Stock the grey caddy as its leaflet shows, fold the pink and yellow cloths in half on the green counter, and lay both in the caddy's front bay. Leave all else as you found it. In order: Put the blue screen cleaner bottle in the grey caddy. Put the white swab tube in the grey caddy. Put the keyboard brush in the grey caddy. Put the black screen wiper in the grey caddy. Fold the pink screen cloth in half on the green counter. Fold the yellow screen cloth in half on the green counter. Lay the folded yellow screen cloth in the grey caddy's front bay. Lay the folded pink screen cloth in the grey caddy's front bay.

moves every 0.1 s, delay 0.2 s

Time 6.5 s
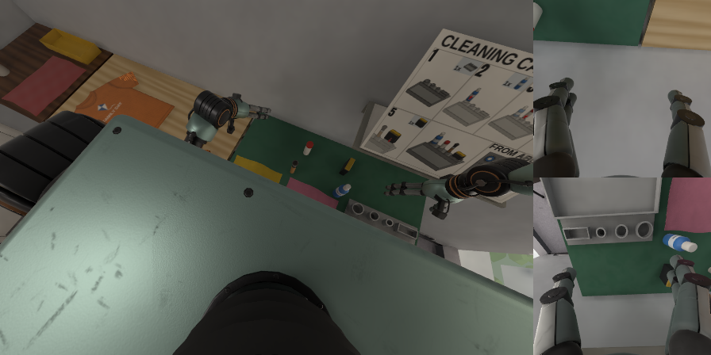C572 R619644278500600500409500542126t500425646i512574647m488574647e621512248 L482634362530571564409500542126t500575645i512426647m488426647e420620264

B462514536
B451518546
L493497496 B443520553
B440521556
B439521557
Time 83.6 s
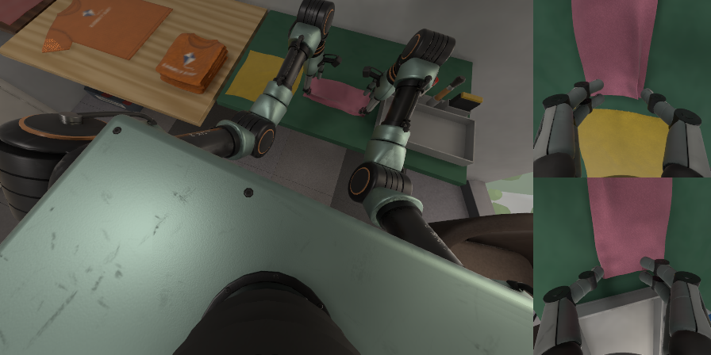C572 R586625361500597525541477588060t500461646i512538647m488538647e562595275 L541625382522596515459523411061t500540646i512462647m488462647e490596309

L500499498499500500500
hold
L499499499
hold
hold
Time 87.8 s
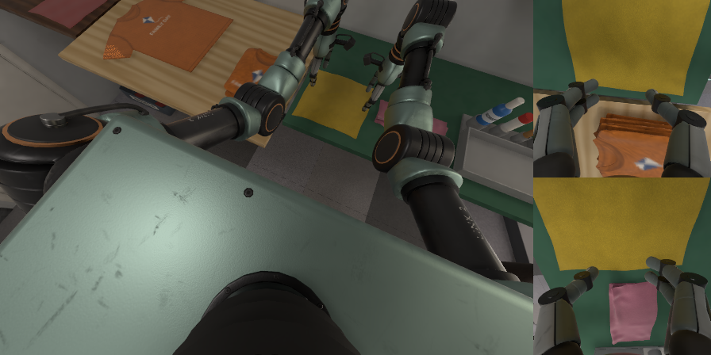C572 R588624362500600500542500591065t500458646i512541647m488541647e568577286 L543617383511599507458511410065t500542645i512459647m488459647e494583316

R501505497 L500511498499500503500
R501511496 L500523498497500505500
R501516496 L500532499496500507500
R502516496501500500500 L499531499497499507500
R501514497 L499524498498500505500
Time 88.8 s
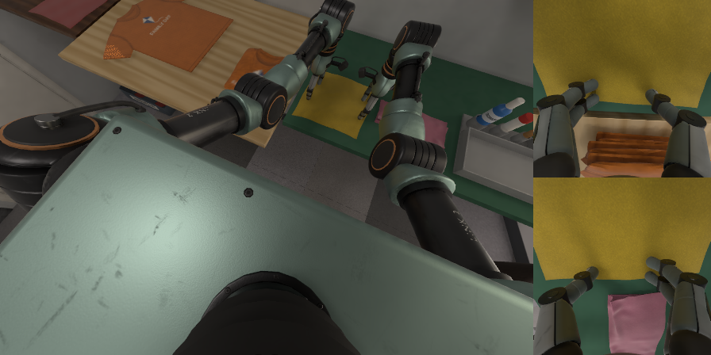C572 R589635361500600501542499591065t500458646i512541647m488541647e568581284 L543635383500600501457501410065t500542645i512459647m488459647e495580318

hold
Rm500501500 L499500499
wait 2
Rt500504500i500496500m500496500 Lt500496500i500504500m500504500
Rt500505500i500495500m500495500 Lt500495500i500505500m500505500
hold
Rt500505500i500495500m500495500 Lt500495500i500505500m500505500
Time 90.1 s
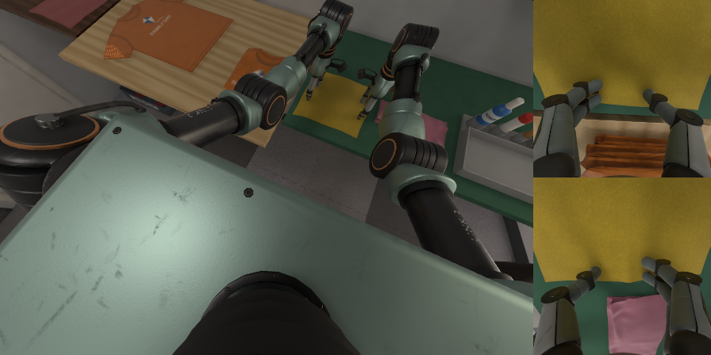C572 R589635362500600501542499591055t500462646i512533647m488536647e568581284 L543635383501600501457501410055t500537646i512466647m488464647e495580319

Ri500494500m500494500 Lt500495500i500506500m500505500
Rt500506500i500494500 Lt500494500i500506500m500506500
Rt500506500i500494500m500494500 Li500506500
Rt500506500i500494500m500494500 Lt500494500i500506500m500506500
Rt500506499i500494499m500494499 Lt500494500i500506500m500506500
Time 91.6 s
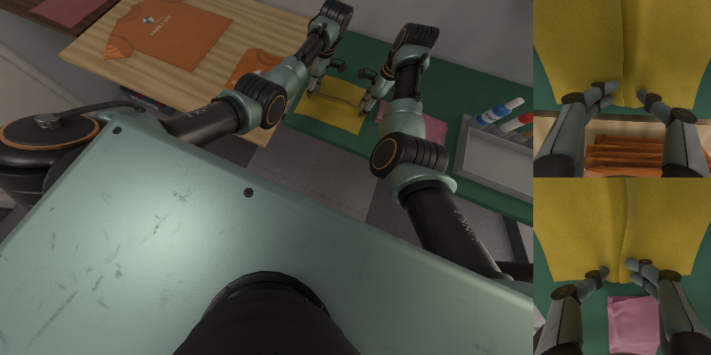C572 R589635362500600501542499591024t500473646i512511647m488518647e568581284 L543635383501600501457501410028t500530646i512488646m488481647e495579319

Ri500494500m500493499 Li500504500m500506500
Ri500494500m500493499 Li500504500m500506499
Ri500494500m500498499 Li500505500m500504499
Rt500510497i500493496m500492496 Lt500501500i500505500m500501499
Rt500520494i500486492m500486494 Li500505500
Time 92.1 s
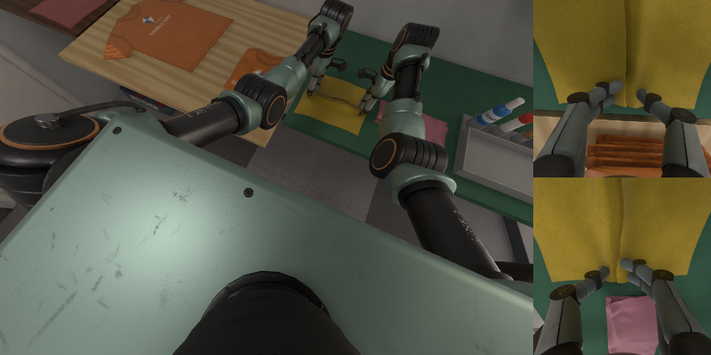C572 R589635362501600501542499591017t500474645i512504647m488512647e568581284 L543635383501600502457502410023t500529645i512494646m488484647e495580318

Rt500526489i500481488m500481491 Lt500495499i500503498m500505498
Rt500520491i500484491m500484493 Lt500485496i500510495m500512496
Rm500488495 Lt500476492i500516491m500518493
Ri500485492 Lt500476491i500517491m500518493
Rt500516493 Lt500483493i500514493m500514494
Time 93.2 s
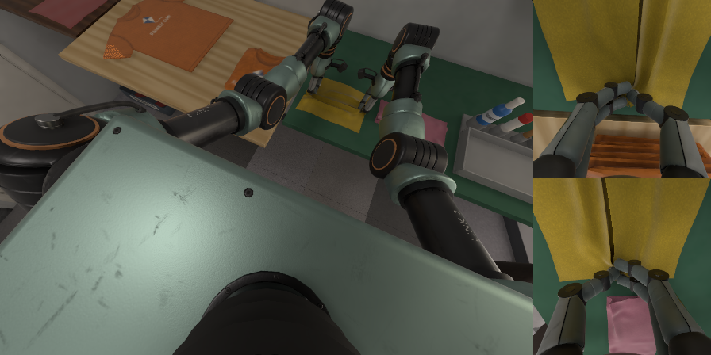C572 R589635362500600501542499591000t500488642i512498645m488499643e568581284 L543635383501600501457501410000t500515642i512504644m488500643e495580318

Lt500482492m500511495
Rm500490495
Ri500484491
R499499498t500507497i500495496m500501499 L499498499i500515491m500511494
R499497498t500490502i500518501m500520503 L499496499
R499496499t500478504i500528502m500528504 L499495499m500512494
R500494499t500475504i500535502m500526504 L499494499t500482491
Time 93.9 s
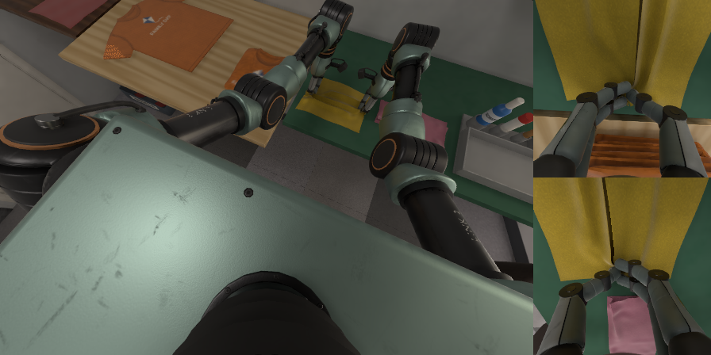C572 R589634361500600501542499591000t500489642i512500645m488502643e568581284 L543634383501600501457501410000t500514643i512504644m488500643e495580318

R499493499t500483502i500523501m500521502 L499493498
R499494498t500494500m500512500 L499493498
R499494498 L499493498
R500494498 L499493499
R500494499 L499493499
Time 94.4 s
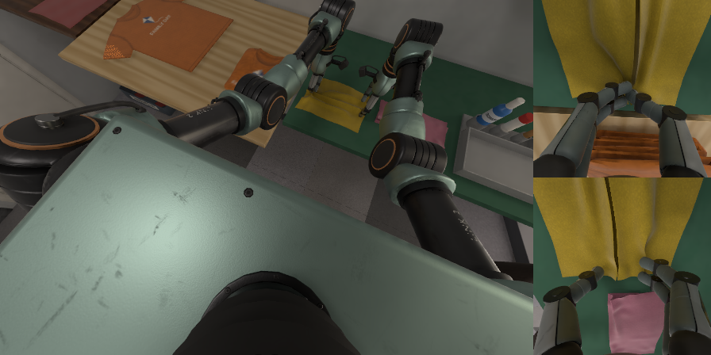C572 R589632361500600501543499591049t500466645i512532647m488532647e568581284 L543632383501600501457501410000t500513643i512505644m488501644e495580318

R500494499 L499494498
R499495498 L499494498
R499495498 L499494498
R499495499 L500493499
R500494499 L500494499
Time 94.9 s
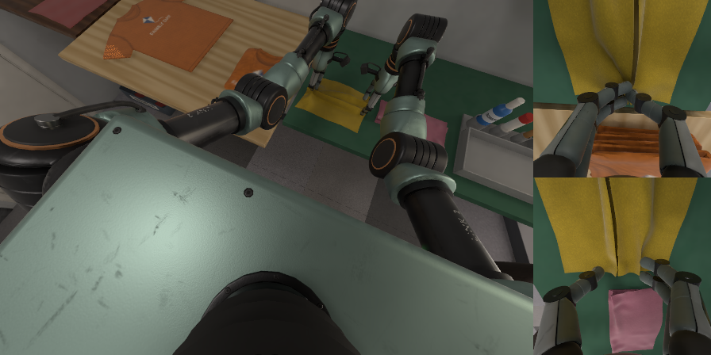C572 R589630361500600501542499591049t500466645i512533647m488533646e568581284 L543629383501600501457501410000t500513643i512505644m488501644e495579318

L499495499
hold
R499502498 L499501498
R499506498 L499506498
R499509499 L499509498
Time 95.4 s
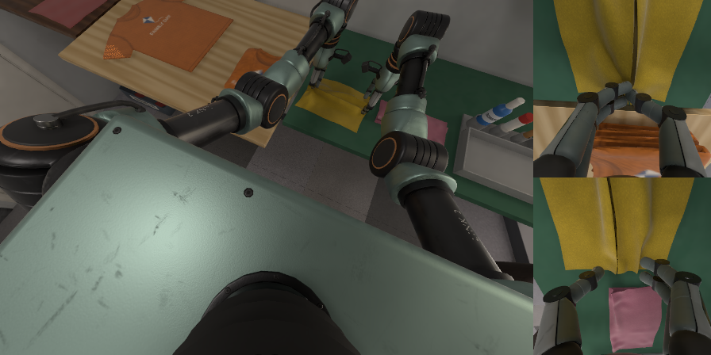C572 R589629361500600501542499591049t500466645i512533647m488533646e568580284 L543627383501600501457501410000t500513643i512505644m488501644e495579318

R500510499 L499510499
R500510499 L499510499
R499509498 L499510499
R499505498
R499502498
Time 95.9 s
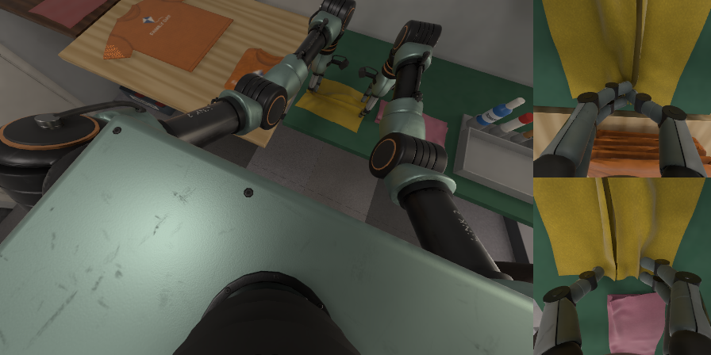C572 R589634361500600501542499591049t500466645i512533647m488533646e568581284 L543633383501600501457501410000t500513643i512505644m488501644e495580318

L498501498
hold
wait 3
Rt500503500i500496500m500496500
Rt500504500i500495500m500495500
Rt500505500i500495500
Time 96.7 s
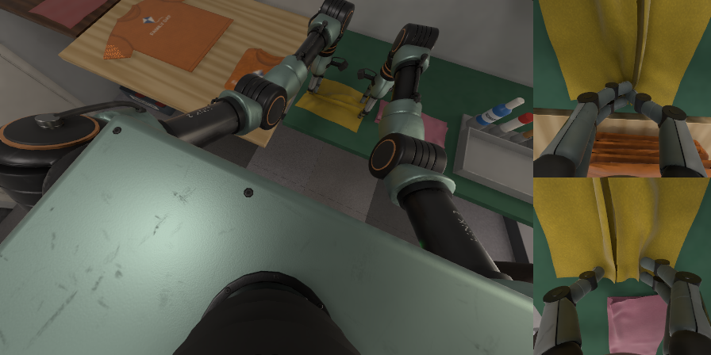C572 R589635362500600501542499591049t500467645i512533647m488533646e568581284 L543634383501600501457501410000t500513643i512505644m488501644e495580318

Ri500495500m500495500
Rt500505500i500495500m500495500
Rt500505500i500495500m500495500
Ri500495500m500495500
Rt500505500i500495500m500495500
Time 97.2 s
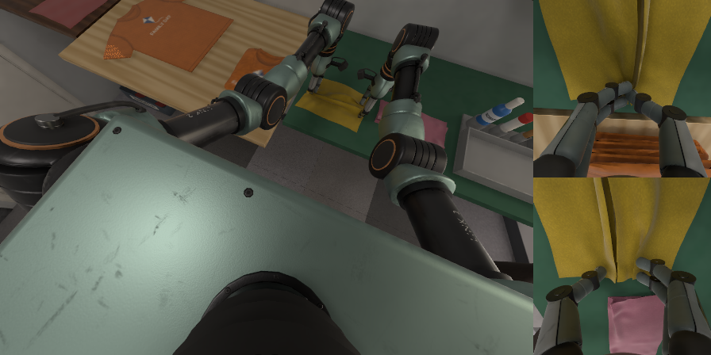C572 R589635361500600501542499591039t500470646i512526647m488527647e568581284 L543634383501600501457501410000t500513643i512505644m488501644e495580318

R500500500t500505500i500494500m500495500
Rt500501500i500494500m500495500
Ri500494500m500495500
Ri500494499m500495500
Ri500494500m500495500
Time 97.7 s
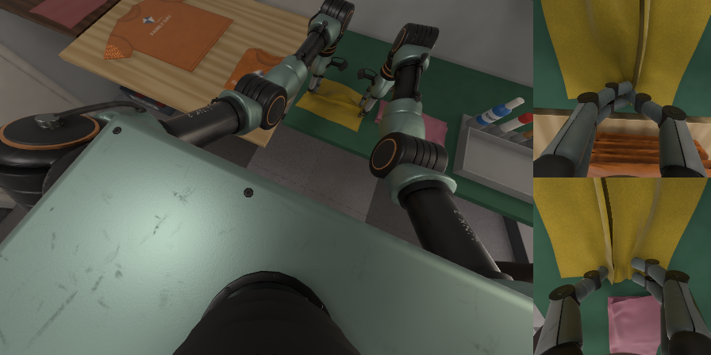C572 R589635362500600501542499591031t500471646i512519647m488520647e568581284 L543634383501600501457501410000t500513643i512505644m488501644e495580319

Ri500494500m500495500
Ri500495500m500495500
Ri500494500m500495500
Ri500493499m500495500
Ri500493499m500495500
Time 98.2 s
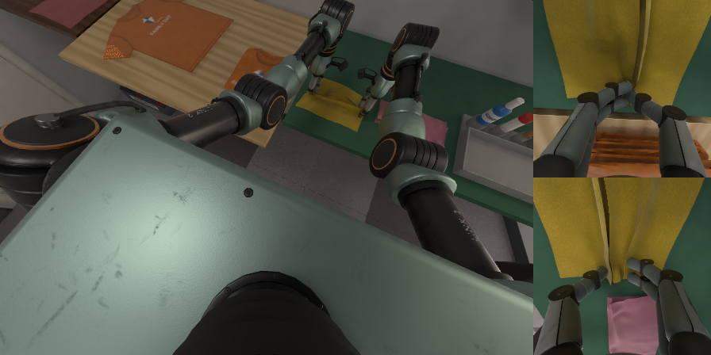C572 R589635362500600501543499591025t500471646i512513647m488513647e568581284 L543634383501600501457501410000t500513643i512505644m488501644e495580318

Ri500492499m500495500
Rm500494500
Ri500494500m500494500
Ri500494500m500494500
Ri500494499m500493499
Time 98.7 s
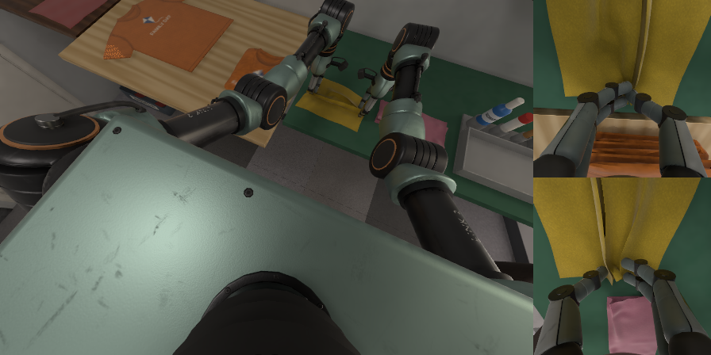C572 R589635362500600501543499591018t500471646i512506647m488508647e568581284 L543633383501600501457501410000t500513643i512505644m488501644e495580318

Rt500506498i500495497m500494497
Rt500517495i500488494m500488494
Rt500525491i500483490m500483490
Rt500523491i500483490m500484491
Rt500520492i500484492m500484492
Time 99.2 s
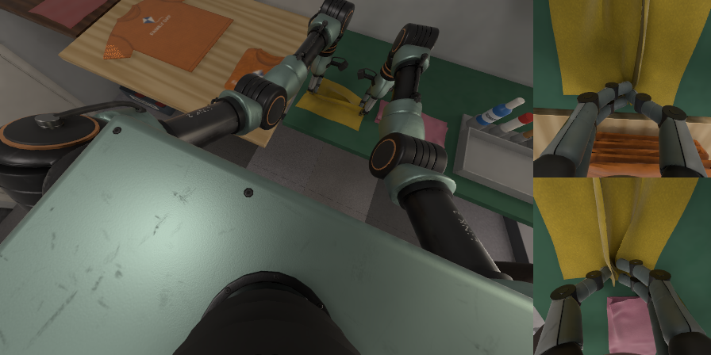C572 R589635362500600501542499591000t500481643i512498645m488499644e568581284 L543633383501600501457501410000t500513643i512505644m488501644e495580318

hold
Ri500484491
Rt500520491m500484491
hold
Rm500484491
Ri500484491
hold
Lt500483492i500513492
R499498498 L499499499t500491496i500502497m500502498
R499495498 L499497499t500506501i500481502m500483502
R500494498 L499496499t500517503i500472502m500472503
R500493499 L499495498t500521503i500467502m500474503
R500492499 L499494498t500515502m500480501
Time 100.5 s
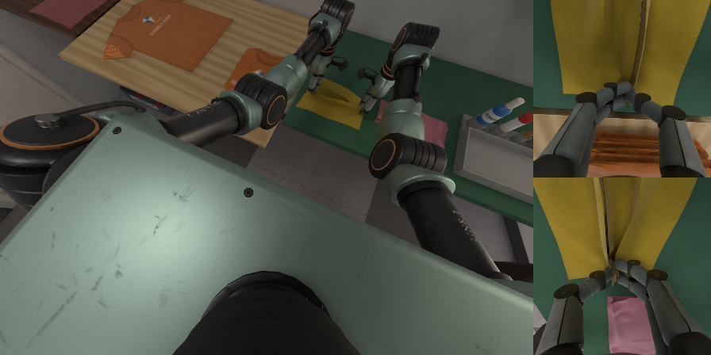C572 R588634361500600501542499591000t500481644i512497645m488497645e568581284 L543633383501600501457501410001t500514642i512497645m488494644e495579318

R499491498 L499494498i500488500m500490500
R499492498 L499494498t500501500i500496500m500496500
R499493498 L499495498
R500493499 L499495498
R500493499 L499495499
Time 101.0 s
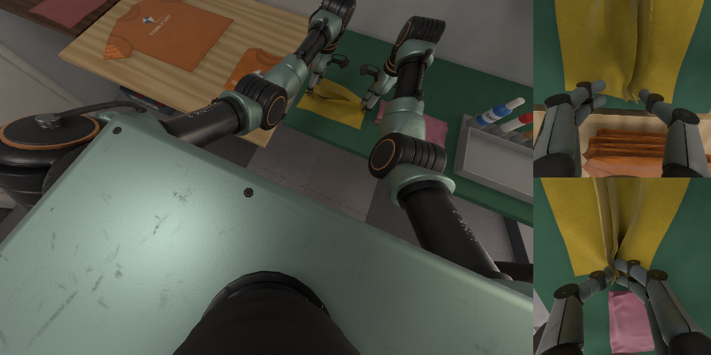C572 R589631361500600501542499591000t500482644i512497645m488497645e568581284 L543631383501600501457501410045t500532645i512470646m488470646e495580318

R500493499 L499495499
R499493498 L499495498
R499494498 L499496498
L499498498
R500501499 L499502498
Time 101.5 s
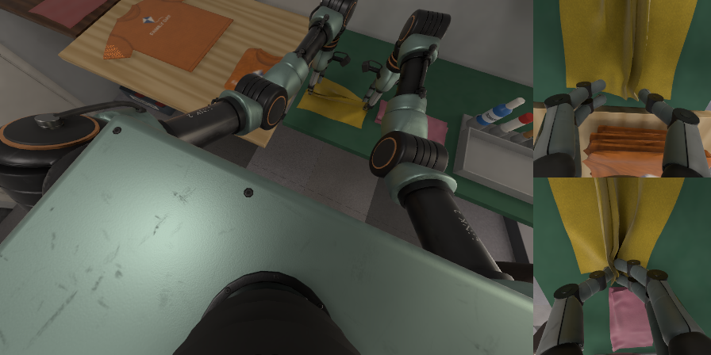C572 R589628361500600501542499591000t500482644i512497645m488497645e568580284 L543629383501600501457501410045t500532645i512470646m488470646e495580318

R500505499 L499506499
R500508498 L499509499
R499510498 L499510499
R499511498 L499511498
R499510499 L499510498
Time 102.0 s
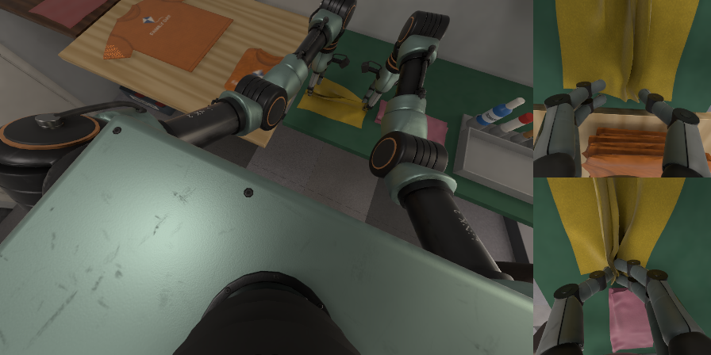C572 R589630361500600501542499591000t500482644i512497645m488497645e568581284 L543632383501600501457501410045t500532645i512470646m488470646e495580318

L499506499
hold
R500500498
Lm500499500
hold
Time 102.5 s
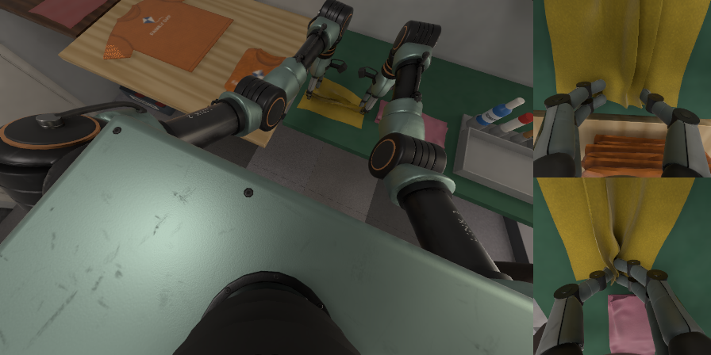C572 R589634361500600501542499591000t500482644i512497645m488497645e568581284 L543635383501600501457501410045t500532645i512470646m488470646e495580318

R499499499
hold
Lt500500501
Lt500496500i500504500m500503500
Lm500504500
Lt500495500i500504500m500504500
Lt500495500i500504500m500504500
Li500504500m500504500
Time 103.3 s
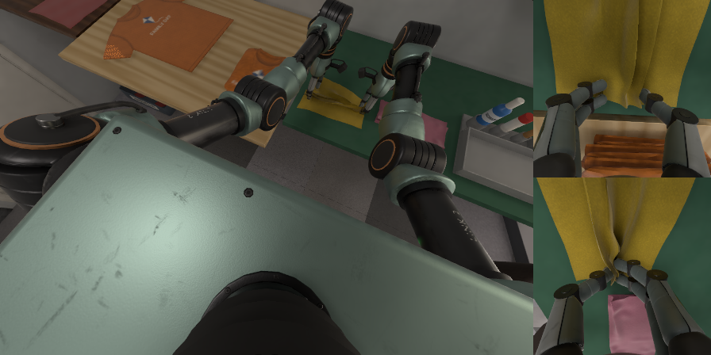C572 R589634361500600501542499591000t500482644i512497645m488497645e568581284 L543635383501600501457501410041t500531645i512473646m488472646e495580318

Lt500500499i500504500m500504500
Li500504500m500504500
Li500504500m500504500
L499500499i500504500m500504500
Lt500501500i500504500m500504500
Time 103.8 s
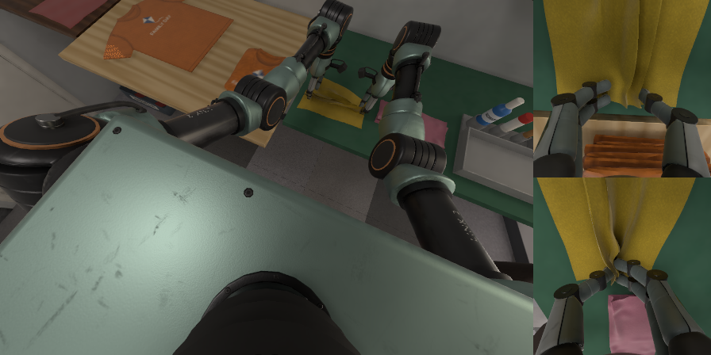C572 R589634361500600501542499591000t500482644i512497645m488497645e568581284 L543635383501600501457501410037t500531645i512477646m488476646e495580318

Li500504500m500505500
Li500504500
Li500504500m500505500
Li500504501m500505500
Li500504501m500506500
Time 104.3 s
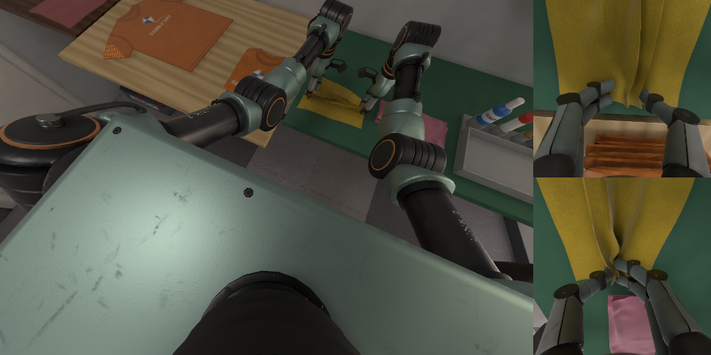C572 R589634361500600501542499591000t500482644i512497645m488497645e568581284 L543635383501600501457502410033t500532645i512483646m488480647e495581318

Li500505500m500506499
Li500506499m500504499
Li500506499m500502499
Li500505500
Li500505500
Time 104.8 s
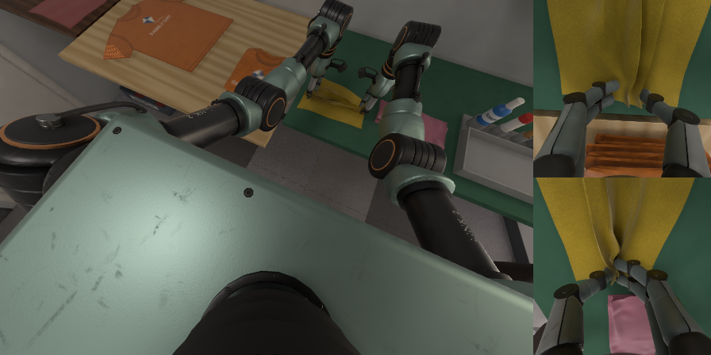C572 R588634361500600501542499591000t500482644i512497645m488497645e568581284 L543635383501600502457502410029t500532645i512490647m488482647e495581318

Li500505500m500501500
Li500505500
Li500505500
Lt500495500i500504498m500505499
Lt500485497i500511494m500512496
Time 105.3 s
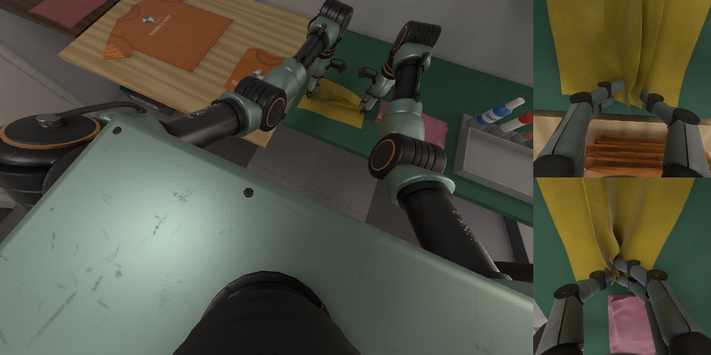C572 R588634361500600501542499591000t500482644i512497645m488497645e568581284 L543635383501600501457502410026t500532645i512495647m488482647e495581318

Lt500475492i500518489m500519492
Lt500476491i500517491m500519492
Lt500483493i500514494m500514494
Lt500485494m500509497
Lt500484493m500507498
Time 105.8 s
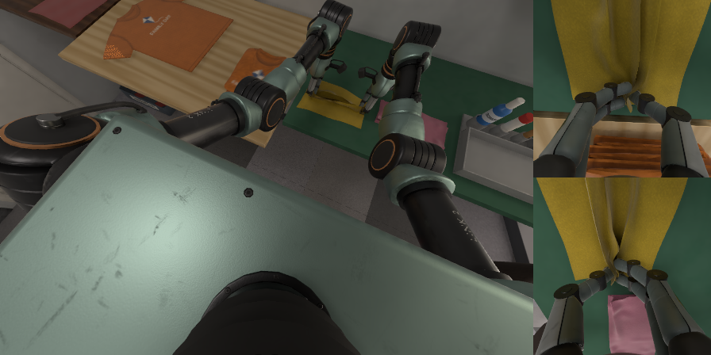C572 R588634361500600501542499591000t500482644i512497645m488497645e568581284 L543635382501600501457501410000t500517642i512505643m488500640e495581318

Lt500483493m500507498
hold
Lt500482493m500508497
Lt500482492
Li500513492
R500498499 L499498499t500481492m500509496
R500492500 L500491501
R501486502 L502483503500499501500
R501480505 L503476505t500481491m500509495
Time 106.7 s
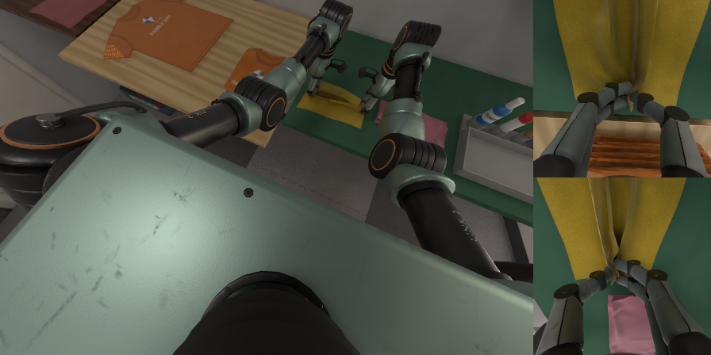C572 R589633361500600501542499591000t500482644i512497645m488497645e568581284 L543634383501600501457501410000t500516643i512505644m488501642e495580318

R502478506501500500500 L504475506501500500500
R504477509502500499500 L505476509502501498500
R505479510503500498500 L505478510503500498500
R503486507 L503486507
hold
